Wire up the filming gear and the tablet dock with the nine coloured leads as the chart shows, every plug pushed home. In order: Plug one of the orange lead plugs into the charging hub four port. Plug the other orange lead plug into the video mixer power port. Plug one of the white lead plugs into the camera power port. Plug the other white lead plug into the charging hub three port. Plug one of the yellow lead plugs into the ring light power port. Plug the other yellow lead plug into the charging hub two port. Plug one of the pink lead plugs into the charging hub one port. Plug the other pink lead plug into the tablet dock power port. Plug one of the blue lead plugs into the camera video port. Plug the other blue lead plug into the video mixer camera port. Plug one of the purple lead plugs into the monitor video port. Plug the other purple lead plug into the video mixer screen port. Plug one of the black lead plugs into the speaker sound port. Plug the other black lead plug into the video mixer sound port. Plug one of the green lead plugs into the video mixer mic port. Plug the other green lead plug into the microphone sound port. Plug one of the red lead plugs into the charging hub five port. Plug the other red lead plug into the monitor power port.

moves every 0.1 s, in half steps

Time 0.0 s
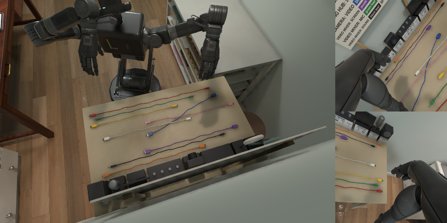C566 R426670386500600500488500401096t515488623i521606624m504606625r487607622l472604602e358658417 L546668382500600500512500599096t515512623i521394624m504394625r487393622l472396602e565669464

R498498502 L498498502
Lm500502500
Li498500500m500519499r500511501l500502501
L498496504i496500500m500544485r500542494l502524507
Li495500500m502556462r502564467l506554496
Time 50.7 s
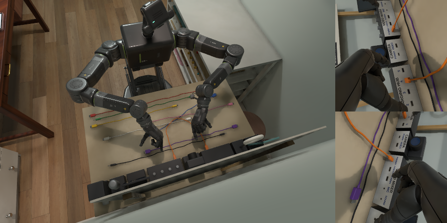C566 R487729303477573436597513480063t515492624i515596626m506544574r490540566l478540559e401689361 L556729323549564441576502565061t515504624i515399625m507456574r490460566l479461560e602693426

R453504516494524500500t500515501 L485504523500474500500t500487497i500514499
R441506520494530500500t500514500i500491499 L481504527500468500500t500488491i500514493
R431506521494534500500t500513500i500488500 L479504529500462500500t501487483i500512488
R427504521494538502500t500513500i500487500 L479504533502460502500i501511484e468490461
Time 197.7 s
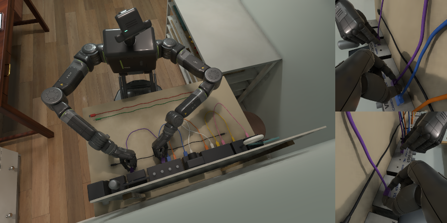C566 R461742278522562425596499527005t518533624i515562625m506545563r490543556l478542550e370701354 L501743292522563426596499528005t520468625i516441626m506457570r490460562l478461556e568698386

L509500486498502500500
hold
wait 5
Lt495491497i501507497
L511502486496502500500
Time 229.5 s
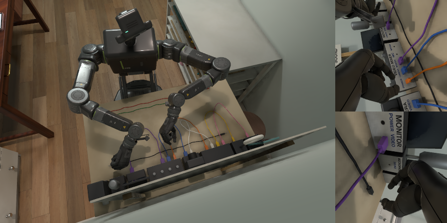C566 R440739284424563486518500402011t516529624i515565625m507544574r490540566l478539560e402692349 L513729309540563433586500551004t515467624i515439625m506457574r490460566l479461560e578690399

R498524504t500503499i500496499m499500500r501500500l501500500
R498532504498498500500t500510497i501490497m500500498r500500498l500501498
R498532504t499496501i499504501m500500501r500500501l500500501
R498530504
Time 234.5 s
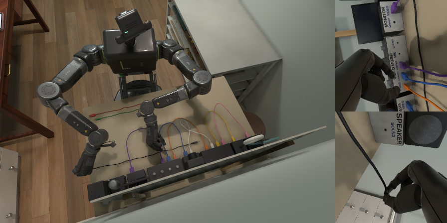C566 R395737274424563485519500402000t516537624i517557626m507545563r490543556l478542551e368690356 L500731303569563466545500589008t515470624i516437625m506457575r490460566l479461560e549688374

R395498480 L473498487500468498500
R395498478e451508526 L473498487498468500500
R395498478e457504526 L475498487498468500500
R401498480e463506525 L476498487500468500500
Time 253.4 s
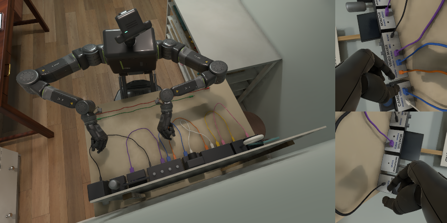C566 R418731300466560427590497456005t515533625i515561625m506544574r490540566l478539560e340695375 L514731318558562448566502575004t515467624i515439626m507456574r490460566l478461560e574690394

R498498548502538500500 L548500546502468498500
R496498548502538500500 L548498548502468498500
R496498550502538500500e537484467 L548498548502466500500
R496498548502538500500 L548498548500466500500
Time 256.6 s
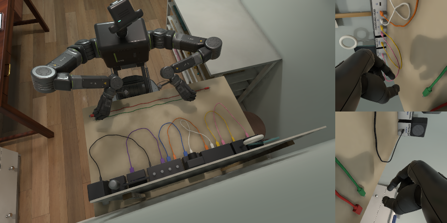C566 R410734349425563479526499403005t515533625i515561625m506544574r490540566l478539560e369674365 L547734384575563518475501597004t515467624i515439626m507456574r490460566l478461560e571690437

L506506492502500500500 B484489516
hold
hold
hold
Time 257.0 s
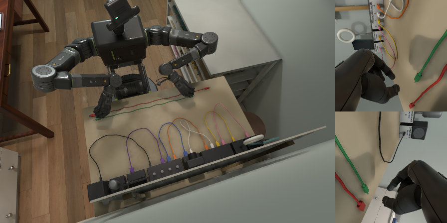C566 R411735350425563478529500404005t515533625i515561625m506544574r490540566l478539560e369674366 L547735389575563521473500596004t515467624i515439626m507456574r490460566l478461560e569690444

hold
hold
hold
hold
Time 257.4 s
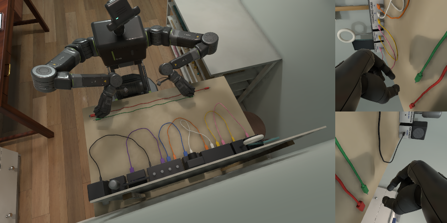C566 R410735350425563478529500404005t515533625i515561625m506544574r490540566l478539560e369674366 L546735389575563521473500596004t515467624i515439626m507456574r490460566l478461560e569690444

hold
hold
hold
R498504502t500497500i500503500 L498502502t500504501i500497500
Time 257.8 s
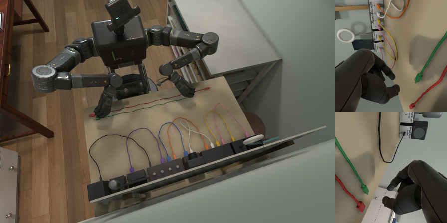C566 R411735350425563478528500404005t515533625i515561625m506544574r490540566l478539560e369674366 L547735389575563521473500596004t515467624i515439626m507456574r490460566l478461560e569690444

R498512502e508492500 L496510502e496494494
R498522502e516486503 L494522502t500503500e494492490
R498528504e522486501 L494530504e498500490
R498534504e526490499 L494536506e498510488
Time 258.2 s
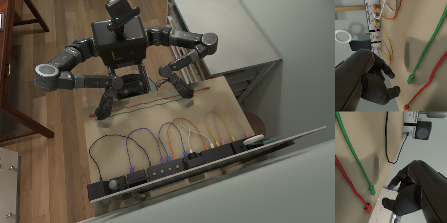C566 R410741351425562478529500404009t515530625i516564625m506544574r490540566l478539560e372672366 L546741389575563521473500596009t515470624i516436626m507456574r490460566l478461560e568690443

R498534502e528488501 L496534504
R498530502e522492499 L496528502
R498526502500502498500e522500499 L496526502
R500520502 L498520502
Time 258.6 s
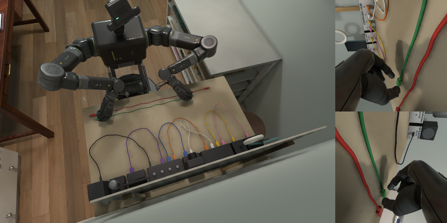C566 R410747351425563478528500404009t515530625i516564625m506544574r490540566l478539560e377671366 L545747389575563521473500596009t515470624i516436626m507456574r490460566l478461560e568692441

R498516502 L500516502
R498506502 L498506502
R498504502 L498502502
hold
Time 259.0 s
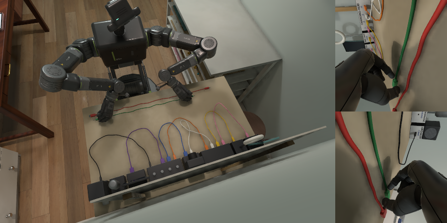C566 R410749351425563478528499404009t515530625i516564625m506544574r490540566l478539560e378672366 L545749390575563521473500596009t515470624i516436626m507456574r490460566l478461560e568694440

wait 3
Rt501504499i500498500 Lt500498501i500503500
Rt500507500i500496501 Lt500496500i500506500
Ri500496500 Lt500495500
Ri501494500 Lt501494500i501507500
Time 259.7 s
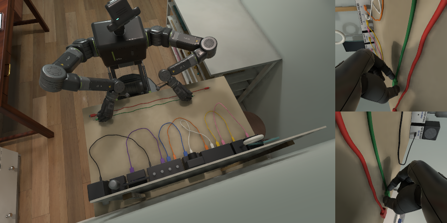C566 R411749351426563478528499404003t515535625i515562626m506544574r490540566l478539560e378672366 L545749389575563521473500596004t515467624i515440626m507456574r490460566l478461560e568694440

Rt500505500i501492500 Lt500495500i501507500
Rt500505500 L498500502t500495500i501508499
Rt500504500i501492499 L498500502t500498499i501506498
Rt501505498i502491497 Lt501493497i502510496m500501499r500500498l501500499
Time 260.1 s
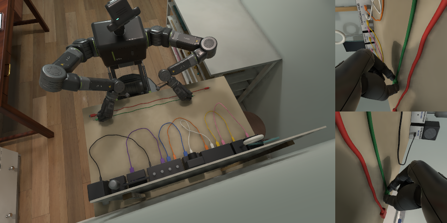C566 R411749351426563478528499404000t514537625i515559627m506544574r490540566l478539560e378672366 L545749389575563521473501596000t515464625i516443627m507456574r490460566l478461560e568694440

Rt501510496i502487495m500500497r500500497l501501498 Lt502488495i503514494m500500497r500500497l501500497
R496500502502500500500t502514494i503484493 Lt502486495i503515494
Rm500500497l501501497 Lm500500497r500500497
R498500504t502514495i503484494m500500497r500500497l501500497 Lt501488496m500500497r500500497l501499497
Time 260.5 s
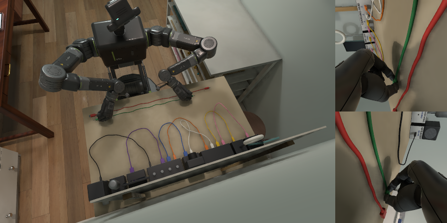C566 R410749350425563478528500404000t515538624i516558626m506544571r490540564l479540557e378672366 L545749389575563521473501596000t515463624i516443626m507456571r490460563l479461557e568694440

Rm500500497 L498500502m500500497
R498496502m500500497r500500497l500500498 L498496502m500500497r500500497
R498492502m500500497r500500497l500500498 L498492502m500500497r500500497l500500498
R498488502t502512496i502486495m500500497l500500498 L498488502
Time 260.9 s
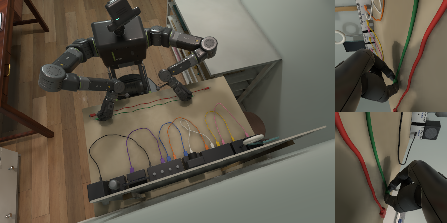C566 R410748351425563479528500404000t515538624i516558626m506544568r490540560l479540555e377672366 L545749389575563521473500596000t515463624i517444626m507456568r490460560l479460554e568694440

R498484502t501508498i501490497m500500497r500501497l500501498 L498484502t502492498i501511497m500500497r500499497l500500498
Rt501506499i501491498m500500497 L498488502t501495499i500507498m500500497l500499499
Rt501507498m500500499r500502499 Lm500499498r500498499
Lm500499500
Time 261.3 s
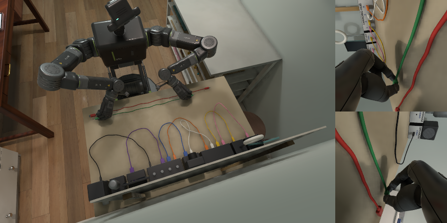C566 R410746351426563478528500404000t515537625i516557626m506544565r490541558l478541553e377671367 L545747389575563521473500596000t515465624i516444626m507456564r490459557l479460552e568693441

Rt502509497i501492497m500500501 Lt502493498m500500501
hold
hold
L496498502
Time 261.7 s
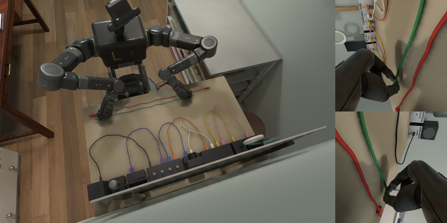C566 R410747351425563479528500404000t515537625i516558626m506544565r490542558l478541553e377671366 L545747389575563521473500596000t516465624i516444626m507456565r490458558l479459552e568693441

hold
L496498500
hold
hold
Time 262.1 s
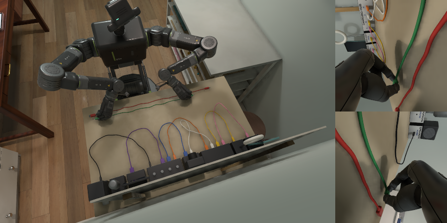C566 R410747351425563479528500404000t515538625i516558626m506544566r490542558l478541553e377671366 L545747389575563521473500596000t516465624i516444626m507456565r490458558l479459552e568693440

hold
R500494502t501510497i502489497 L498492502t500490497i501509497
R500488500500498500500t501511497i502488497m500500499r500501499l500501499 L498488502500502500500i502510497m500500499l500499500
R500482498500494500500i502488496m500501498 L496482498500508500500r499499499l500499499
R500476498500488500500 L492476494500512500500m500499498
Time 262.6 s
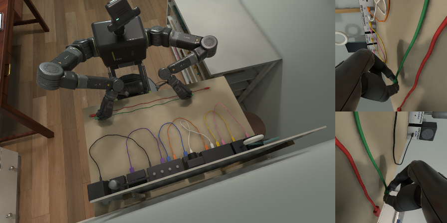C566 R411745350426563477530500404000t515538625i516558627m507544565r490542557l478541552e376670367 L545745389575563519475500597000t515464624i516444626m507456565r490458557l478459552e568692441

R502472494500478500500 L488470490500520500500
R504468490498470500500 L487466485500528500500e505478526
R505468486498466498500t502512496m500500499r500501499l500500499 L483466481498534500500
R505468484500464498500 L481466475498538500500t502489497i501511496r500500499l500500499
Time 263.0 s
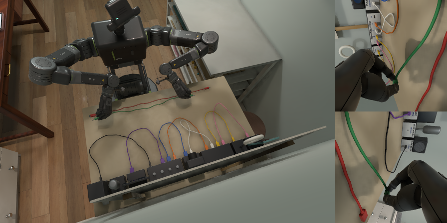C566 R412738348432563463548499412000t515537625i516557626m507545564r490543557l478542552e368665371 L542739385578563505493500600000t515464624i517444626m507455563r490457557l478458552e569689446

R507470476500462500500t502513496i502488496e439486528 L475468467500538500500
R511468470500462500500t502514495i502486495e431504523 L472466459500538500500
R513468465500462498500t502516494i502484494e423520521 L468466451500538500500t502487495i502513495
R514468461500462498500t503518493i503482493e419534519 L466466447498540500500t503485495i503515495
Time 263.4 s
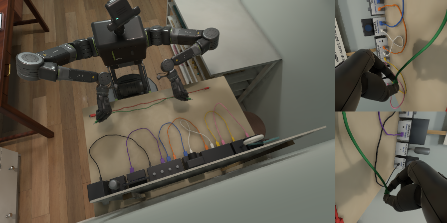C566 R415732341445563446570500428000t515538625i516557626m507545563r490543556l478542551e354665376 L537732376576563483521500598000t515464624i516444626m507455563r490457556l478458551e570687450

R514470457498462498500t503520492i504480492e427544517 L462470442498540500500t503483494i503516494
R516474453498462498500t503522491i504478491 L462474438500538502500t503481493i503519492
R518480447500462498500t503521492 L457480428500536502500t503480492i503521490
R520486443500464498500t504520492i500477490 L453486424500536500500i504520491
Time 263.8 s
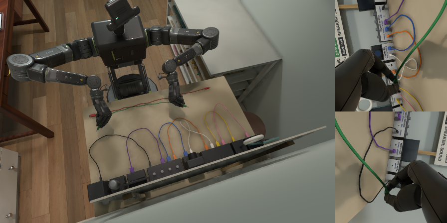C566 R419727330462563432587499450000t513539624i518558626m507545563r490543556l478542551e341672380 L528727361568563463547500588000t516464624i516445626m507455563r490457556l478458551e569685448

R522494439500464498500t506520492 L451492418498536500500
R525498435500464498500e490512502 L449498414498536502500e480494451
R527500435500464498500e498512496 L447500412500536502500e474492449
R527498435500464498500e502518490 L447498412500536500500e472494447
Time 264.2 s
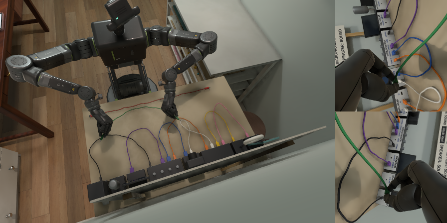C566 R425726318479563426596499471000t515539624i516557626m507545563r490543556l478542551e339675380 L518726344558563448566501575000t516463624i516444626m507455563r490457556l478458551e564683437

R525502435500464498500 L449500414498536500500e468498445
R525502435500464498500e523502483 L449502414498536502500
R524500441500468498500e527500481 L455502422500532502500
R520502449500474498500e527506479 L461504432500526500500
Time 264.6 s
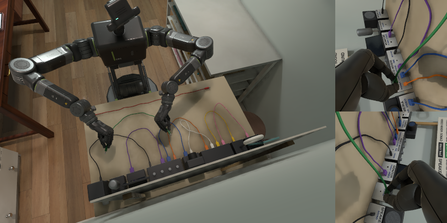C566 R431727302501564423600498499000t516539624i516557626m507545563r490543556l478542551e342676377 L506727323541563434584501554000t516463624i516444626m507455563r490457556l478458551e557682426

R520508455498478500500e525522475 L464510439498524500500
R520510453496478498500e521550469 L464516439498522502500
R520518453498478500500t503516494i503483493r499500499e521572465 L464522439500520502500
R520520453500478500500t502518493i503481492e525576467 L463522436500520500500
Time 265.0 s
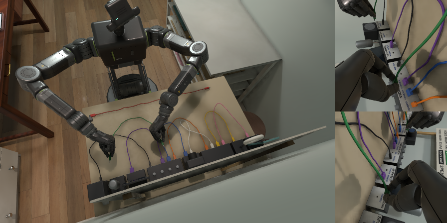C566 R436730291513563424599498515000t516538624i516557626m507545563r490543556l478542551e347685371 L498730309530563429592501539000t516463624i516444626m507455563r490457556l478458551e548681416

R520518457500480500500t503520492i504479491 L464518439498520500500t502483494i503519493
R518516463498482500500t503521491i504478491 L470516447498518500500t502481492i503520491
R515512471498486500500t503519493i504480493 L476514459500514500500i504521491
R511506482498490498500t502516494i503482494 L483508475500510500500
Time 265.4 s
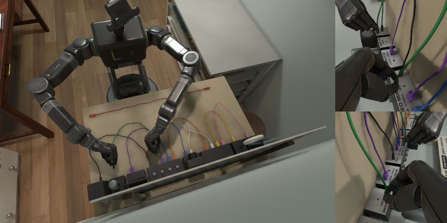C566 R440734282523563426596497527000t516539624i518558626m507545563r489543555l478542551e353697366 L491734297521563425596501528000t514462624i522445626m507455563r490457556l478458551e539690406

R506502492498494498500t502510497i500487496 L490504488498506500500t504484494i497518492
Lt507489497i500512495m500500499
Ri501488496 Lt507491498i501508497
hold
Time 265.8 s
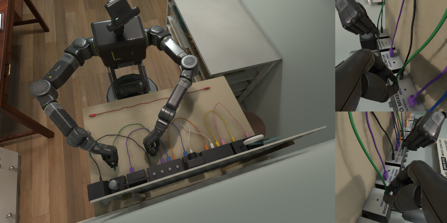C566 R441734281525563426595497530000t516538625i516558627m507545563r489543555l478542551e354700365 L489735295519563424597501525000t516465624i516445626m507455563r490457556l478458551e538693405

Lt502489497
hold
hold
R502496502500500502500 L502496504
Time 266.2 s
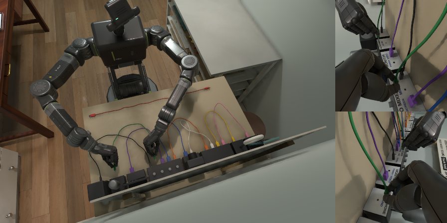C566 R441735281525563426595497530000t516538625i516558627m507545563r489543555l478542551e354700365 L490735294519563424597501525000t517464624i516444626m507455562r490457556l478458551e538693405

hold
L502496504
hold
Lt500490497i502510497
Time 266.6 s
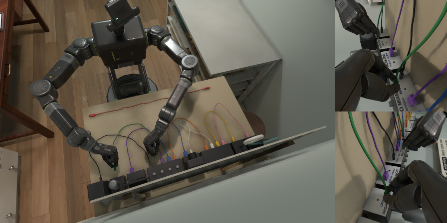C566 R441734281525563426595497530000t516538625i516558627m507545563r489543555l478542551e355699365 L490735295519563424597501525000t517464624i516444626m507455562r490457556l478458551e538693405

L500498504
R502502502500498500500 L502504502500502498500
R502510502 L502512502502504494500
R502522500502496498500 L502524500502506490500
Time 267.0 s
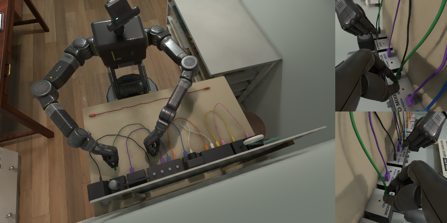C566 R441736281526563427595497531000t516538625i516558627m507545563r489543555l478542551e355701365 L490737295519563425597498523000t516464624i517444626m507455562r490457556l478458551e538694405

R502528496502494498500 L502530498502508488500
R502526494504496498500 L504528496502506488500
R504516492502498500500 L502518496502504492500
R504506494500498500500 L502508496
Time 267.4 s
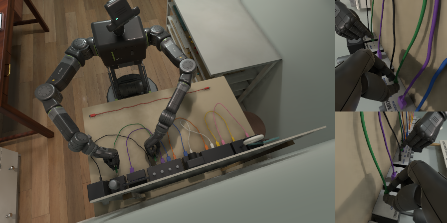C566 R441742279528564429594496533000t516538625i516558627m507545563r489543555l478542551e357705364 L491742293521563425598491519000t516464624i517444626m507455562r490457556l478458551e536698403

R502502498 L502502498
L502498500
hold
R502496502
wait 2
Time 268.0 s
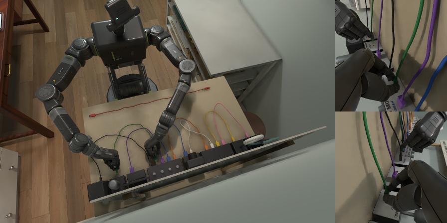C566 R442742278529564429594496534000t516538625i516558627m507545563r489543555l478542551e359706364 L491743292521563425598491519000t516464624i517444626m507455562r490457556l478458551e535699402

R502496500 L502498502498500502500
R502496498 L502498500496498506500
R502498496502500500500 L502498498496498508500
R502498494 L502496496496498508500
